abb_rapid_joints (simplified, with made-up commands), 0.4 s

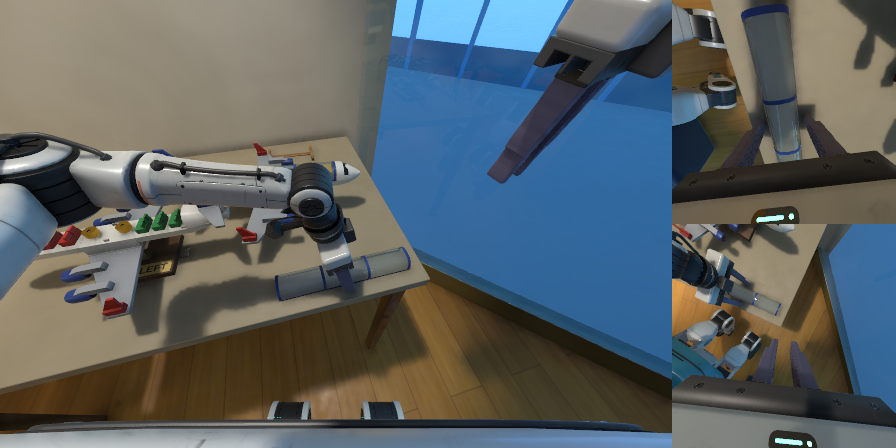R joints 126 52 -92 106 -63 104 27, 402 -231 303, 8 5 -100, 51 -86 0, 23. L joints 88 20 -100 104 83 -68 11, 409 -18 17, 6 -20 -98, 97 26 0, 73. Torso joints 272. Base. Head 0 49. Camera 148 0 478, 66 0 -75, 0 -100 0
T_ROB_R: MoveAbsJ [125.7,52.0,-92.1,105.6,-63.2,103.8,26.9], v10, fine, tool0;
T_ROB_R: g_MoveTo 23.2;
T_ROB_L: MoveAbsJ [87.7,19.8,-99.6,104.1,82.9,-68.5,10.6], v10, fine, tool0;
T_ROB_L: g_MoveTo 73.4;
Set_torso [272.0];
Set_base [0.0,0.0,0.0];
Set_head [-0.1,48.8];

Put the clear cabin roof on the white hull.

T_ROB_R: MoveAbsJ [125.8,52.0,-92.1,105.5,-63.1,103.9,26.9], v10, fine, tool0;
T_ROB_L: MoveAbsJ [87.7,19.7,-99.5,104.1,83.0,-68.6,10.6], v10, fine, tool0;
T_ROB_L: g_MoveTo 51.4;
Set_base [0.1,0.0,0.0];
Set_head [-0.1,48.7];
